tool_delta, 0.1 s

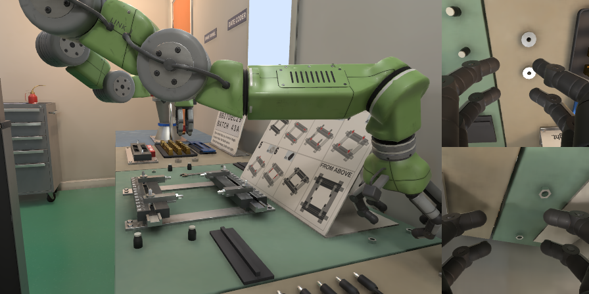R 321 222 495, 31 91 26, -64 0 77, 54, tips 18 -35 134, 18 35 134, -18 34 134, -18 -34 134. L -142 144 1141, 0 100 0, -25 0 97, 33, tips 18 25 147, 18 -24 147, -18 -24 146, -18 25 147. Base. Camera 273, 0 18 98, 100 -1 0

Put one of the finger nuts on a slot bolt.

R499500501500500500499t500500500i500500501m500501501r500499501 L500500500500500500501t500500500i500499500m500500501r500499500 B500500500
